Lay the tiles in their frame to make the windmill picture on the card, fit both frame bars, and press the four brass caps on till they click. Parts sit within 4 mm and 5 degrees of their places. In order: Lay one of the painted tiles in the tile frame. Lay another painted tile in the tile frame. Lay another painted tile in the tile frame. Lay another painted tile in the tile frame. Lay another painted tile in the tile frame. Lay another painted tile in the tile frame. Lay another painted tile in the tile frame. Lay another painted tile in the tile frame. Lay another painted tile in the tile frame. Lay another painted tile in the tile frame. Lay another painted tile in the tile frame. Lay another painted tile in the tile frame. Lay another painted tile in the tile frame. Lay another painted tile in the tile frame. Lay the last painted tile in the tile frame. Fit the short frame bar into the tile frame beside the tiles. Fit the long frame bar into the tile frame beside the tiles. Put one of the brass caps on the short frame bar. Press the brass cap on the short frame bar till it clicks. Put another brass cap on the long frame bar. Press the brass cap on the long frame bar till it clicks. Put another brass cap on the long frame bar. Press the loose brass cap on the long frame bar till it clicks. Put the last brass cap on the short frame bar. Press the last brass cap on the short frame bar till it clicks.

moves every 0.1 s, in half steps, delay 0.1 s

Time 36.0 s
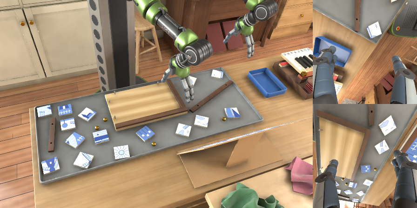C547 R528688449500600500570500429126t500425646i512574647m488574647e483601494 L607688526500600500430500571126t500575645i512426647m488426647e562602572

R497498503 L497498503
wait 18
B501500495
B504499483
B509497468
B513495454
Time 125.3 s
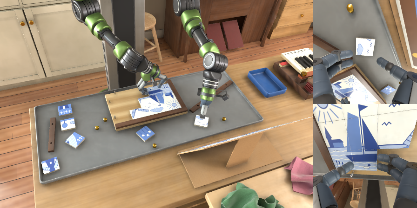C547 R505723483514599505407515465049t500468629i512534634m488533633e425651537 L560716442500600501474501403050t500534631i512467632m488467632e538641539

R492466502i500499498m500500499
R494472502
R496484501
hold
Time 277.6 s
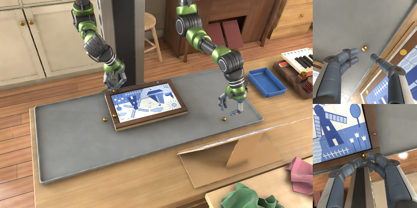C547 R460714478495600499402495482007t500487645i512512647m488511646e417677555 L588714446497600504564505424026t500522646i512479647m488479646e544666536

hold
R498498501t500496500i500504500m500505500 L501504502
R498498494500506500500t500491500i500509500m500510500 L498528501
R496498482500516500500i500509500 L496556499
R490500451500542500500 L496566501
R483500415500568500500 L498558501
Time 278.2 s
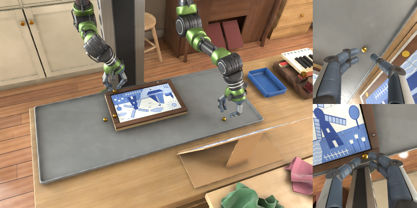C547 R460714475495600499401495489023t500479645i512519647m488520646e418678553 L587721446496600504564506424026t500522646i512479647m488479646e544666536

R478500379500596500500 L499540503
R473498357500612500500 L498526501t500495500i500504500m500504500
R473498359498610501500 L498514501i500505500m500505500
R477498377498594501500 Lt500495500i500505500
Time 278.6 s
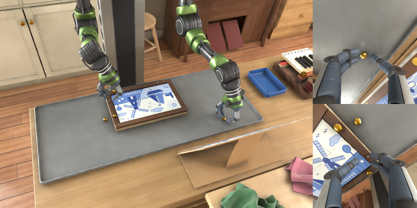C547 R456714454496600504411495546026t500478645i512521647m488521646e422679540 L587728446497600504565505424022t500520646i512480647m488481646e544666536

R483498415498564501500 Lt500495500i500505500m500505500
R490498451496536501500 L499500504t500495500i500505500m500505500
R496498480496516501500 Lt500498500i500502500m500502500
Lt500495498i500504499m500504499
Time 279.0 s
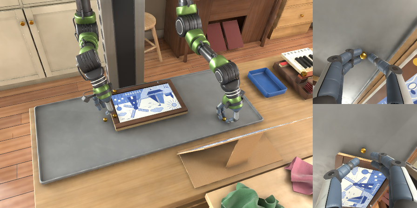C547 R453714439497600505434495575026t500478645i512521647m488521646e424678532 L587728446497600504565505424011t500514646i512486647m488486647e544666537

L499496503t500490496i500508497m500507497
L499488503
L500470500m500507498
L499456503m500506498
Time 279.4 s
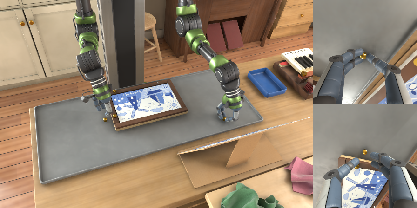C547 R453714439497600504435495576026t500478645i512521647m488521646e424678532 L587727446497600504564505424006t500511644i512488646m488488646e544666537

L490446508500498500500
L474444517500496500500t500494498m500505498
L444450535500494500500
L412460554500492500500i500505498
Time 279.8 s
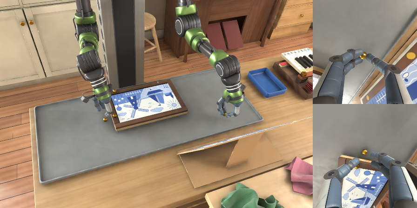C547 R453714439497600504435495576026t500478645i512521647m488521646e424678532 L585718448497600504566505425006t500511644i512488646m488488646e541668540

L379476575500492500500t500495498
L358488588502492499500m500504499
L348496595503492501500i500504499
L346500596
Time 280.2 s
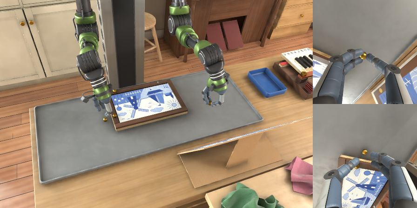C547 R453714439497600504435495576026t500478645i512521647m488521646e424678532 L563714461497600503569504428006t500511645i512488646m488488646e531675556

L344502597
L344504597t500496498
L346506596501504502500t500496499
R501498502 L349506593501508502500m500503499
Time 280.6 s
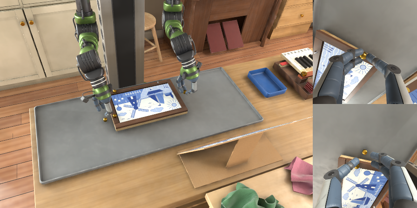C547 R453714439497600504435495576026t500478645i512521647m488521646e424678532 L539714475497600503570505429006t500511645i512488646m488488646e526678570

L365502584501510502500t500496499i500504499
L386498570501510502500i500503499
L423496548501508502500t500497499
L455498529503506501500i500502499m500502499
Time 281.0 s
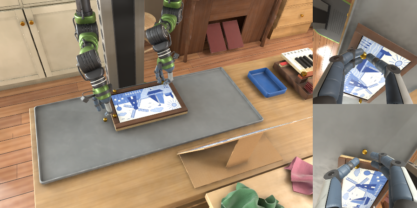C547 R453714439497600504435495576026t500478645i512521647m488521646e424678532 L513714492497600503566504425006t500512645i512488646m488488646e527678584

L479498513t500498499
Lm500501499
Li500502499
Lt500497499m500502499
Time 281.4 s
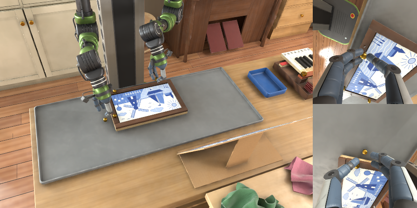C547 R453714439497600504435495576026t500478645i512521647m488521646e424678532 L509714494497600504565505424007t500512645i512488646m488488646e527678584

Lt500496498i500503499m500503499
L501500504t500495498i500504499m500504499
L509506508i500505498
L515512514t500494498m500505499
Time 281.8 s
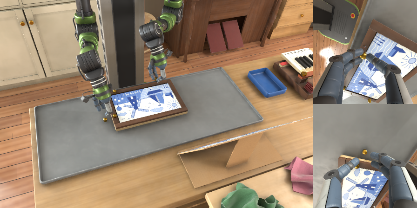C547 R453714439497600504435495576026t500478645i512521647m488521646e424678532 L509714494497600504565505424006t500512645i512488646m488488646e527678584

L516516516
L513516513498500501500t500495498
L506514506
L503510503t500496499i500504499m500504499
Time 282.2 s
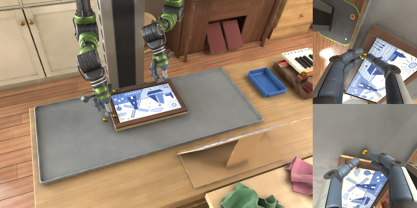C547 R453714439497600504435495576026t500478645i512521647m488521646e424678532 L511717496497600504565505424006t500511645i512489646m488488646e528678587

L501506502m500503499
L501504502t500497499i500503499
L499504503
L499506503t500498499i500502499m500502499
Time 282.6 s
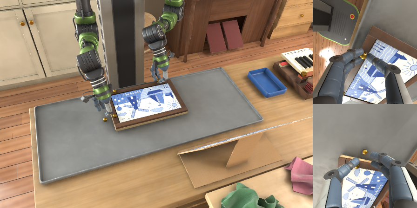C547 R453714439497600504435495576026t500478645i512521647m488521646e424678532 L512718496497600504565505424006t500512645i512489646m488488646e529678588

L499506503
L501506502i500501499m500501499
L501506502
L501506502t500497499i500502499m500502499
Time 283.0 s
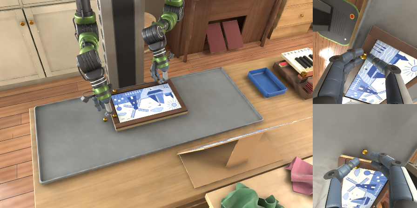C547 R453714439497600504435495576026t500478645i512521647m488521646e424678532 L512720496497600504565505424007t500512645i512488646m488488646e529678589

L501504502t500495499i500504499m500504499
L501502502t500496499m500503499
Lt500499500i500501500m500501500
L501498502t500501500i500499500m500499500
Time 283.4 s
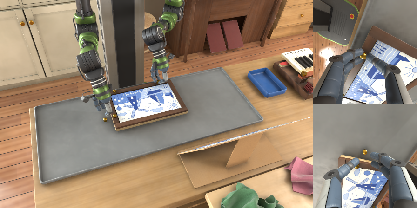C547 R453714439497600504435495576026t500478645i512521647m488521646e424678532 L512721496497600504565505424006t500512645i512488646m488488646e529678589

L501496502t500503500i500497500m500498500
L501494502t500504500i500496500m500496500
L499488503t500505500i500495500m500495500
L499482503t500506500i500495500m500495500
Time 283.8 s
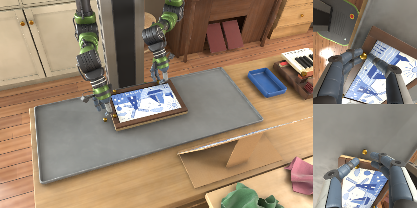C547 R453714439497600504435495576026t500478645i512521647m488521646e424678532 L512720496497600504565505424013t500515645i512485646m488485646e529678589

L499478503
L500480500
L500486500
hold
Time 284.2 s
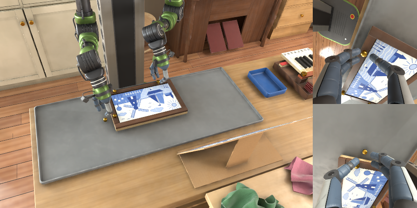C547 R453714439497600504435495576026t500478645i512521647m488521646e424678532 L512717496497600504565505424022t500520645i512481646m488481646e528678588

hold
hold
L497496505497500497500t500495500i500504500m500505500
L496494508492500494500
L496494508494500494500t500495500i500504500
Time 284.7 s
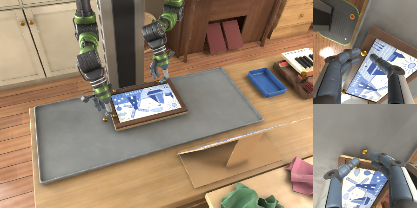C547 R453714439497600504435495576026t500478645i512521647m488521646e424678532 L511716497498600503565503424018t500518645i512483646m488483646e529678589

L497498505t500495500i500504500m500505500
L499504503t500495500i500504500m500505500
L501506502t500495500i500504500m500505500
L501510502t500495500i500504500m500505500
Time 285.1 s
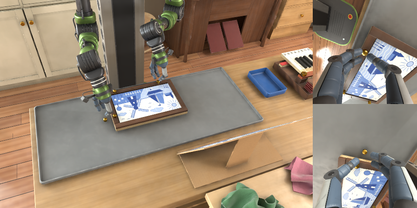C547 R453714439497600504435495576026t500478645i512521647m488521646e424678532 L511716497500600501565500424007t500512645i512487646m488488647e529678589

L501512502t500495500i500504500m500505500
L499514503t500495500i500504500m500505500
L499514503t500497500i500505500m500504500
L501514502t500499500i500505500
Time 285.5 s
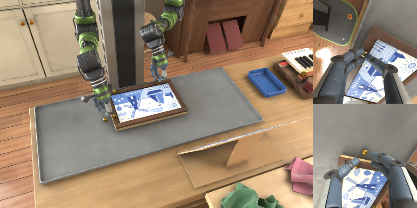C547 R453714439497600504435495576026t500478645i512521647m488521646e424678532 L511718497500600500565500424000t500507646i512492646m488493647e529678590

L501518504t500498499i500500499m500502499
L501520504500500500500t500496498i500501499m500504498
L501522504m500504499
L501520504
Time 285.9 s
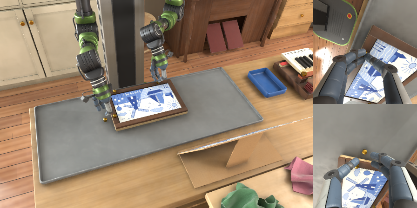C547 R453714439497600504435495576026t500478645i512521647m488521646e424678532 L511718497500600499565500424000t500506645i512494646m488493646e530678590

L501516504
L501506504
L501494504t500496499m500504499
L503490501505500503500t500500499i500497501m500501500
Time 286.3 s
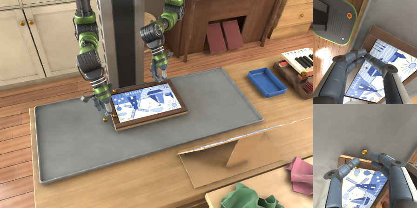C547 R453714439497600504435495576026t500478645i512521647m488521646e424678532 L511718497500600500565500424000t500506645i512494646m488494647e530678590

L504486499508500506500t500507500i500492501m500494500
L504488499508500506500t500513501i500489501m500489500
L502492499m500489500
hold
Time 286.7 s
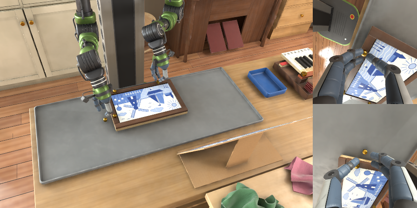C547 R453714439497600504435495576026t500478645i512521647m488521646e424678532 L512717497497600504565505424013t500516645i512485647m488486646e528678588

L499502503t500503500
L501512502
L501518502
L501520502
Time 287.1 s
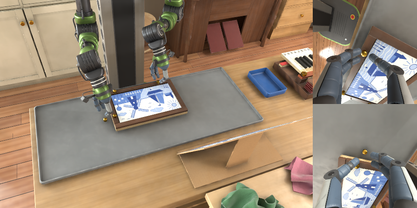C547 R453714439497600504435495576026t500478645i512521647m488521646e424678532 L512718497497600504565505424019t500519645i512483647m488482646e528678588

L501516502
L499512503
Lt500496500i500505500m500504500
L499504503t500495500
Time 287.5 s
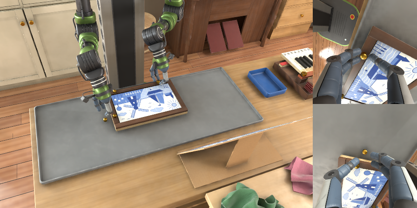C547 R453714439497600504435495576026t500478645i512521647m488521646e424678532 L512721497497600504565505424019t500519645i512483647m488483646e529678588

L500502500t500495500i500505500m500504500
Lt500498499i500502499m500501500
L500498500t500497499i500504499m500503500
L501496502m500503499
L501494502
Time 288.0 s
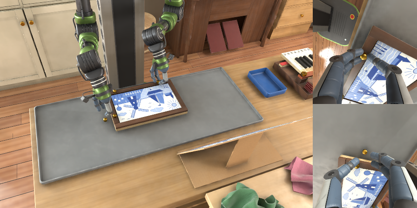C547 R453714439497600504435495576026t500478645i512521647m488521646e424678532 L512721496497600504565505424009t500513645i512489646m488486647e529678588

L501494502t500498499
L501492502
L501488502
L501484502
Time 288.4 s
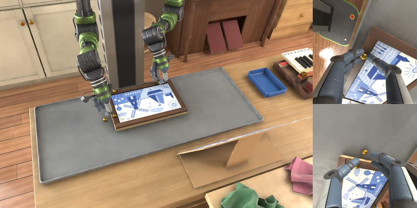C547 R453714439497600504435495576026t500478645i512521647m488521646e424678532 L512720497497600504565505424007t500513645i512490646m488487646e529678588

L499480503
L499474503t500499500
L498474501t500501502i500498501m500500501
L501478502t500500501i500500499m500501500
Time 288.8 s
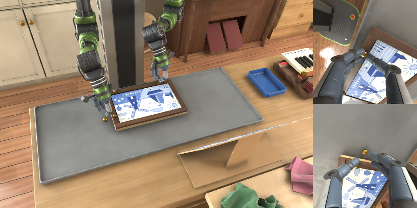C547 R453714439497600504435495576026t500478645i512521647m488521646e424678532 L512716497497600504565505424004t500511644i512491646m488488646e528678588

L501486502t500501501i500498500m500500501
hold
hold
hold
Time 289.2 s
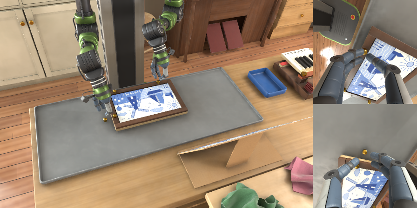C547 R453714439497600504435495576026t500478645i512521647m488521646e424678532 L512714497497600504565505424006t500512645i512489646m488488647e528678587

R501530502
R501558502502502499500
R499556503
R499530503500500500500
